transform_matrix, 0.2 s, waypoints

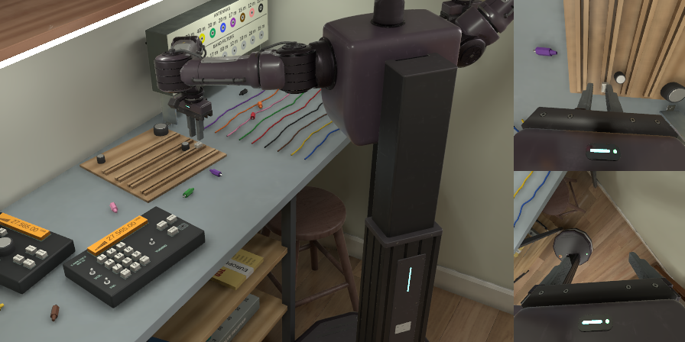R 327 -394 329, 0 0 -100, 0 -100 0, 110. L 488 394 78, 1 -1 -100, 85 53 0, 23. Base. Camera -1244 736 1038, 81 -25 -53, -31 -95 -3
right matrix: 1.000 0.000 -0.003 0.327 0.000 -1.000 0.001 -0.394 -0.003 -0.001 -1.000 0.329; gripper: 0.110
left matrix: -0.529 0.849 0.010 0.488 0.849 0.529 -0.007 0.394 -0.011 0.005 -1.000 0.078; gripper: 0.023
base: 0.000 0.000 0.000

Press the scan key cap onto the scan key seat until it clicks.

right matrix: 1.000 0.000 -0.002 0.326 0.000 -1.000 0.001 -0.394 -0.002 -0.001 -1.000 0.329
left matrix: -0.529 0.849 0.002 0.507 0.849 0.529 -0.001 0.387 -0.002 0.001 -1.000 0.067
